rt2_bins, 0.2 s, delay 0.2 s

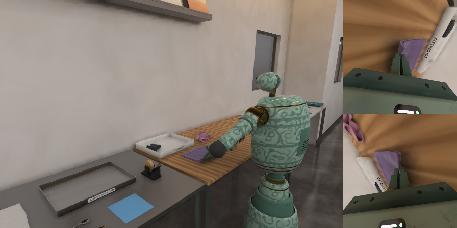R 406 45 48, 70 1 -72, -72 -1 -70, 4. L 403 257 45, 69 0 -72, 72 0 69, 4. Base. Camera -495 1449 706, 71 -67 -22, -69 -73 -1

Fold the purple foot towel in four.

0 125 128 124 128 128 128 252 124 128 124 128 127 127 253 128 128 128
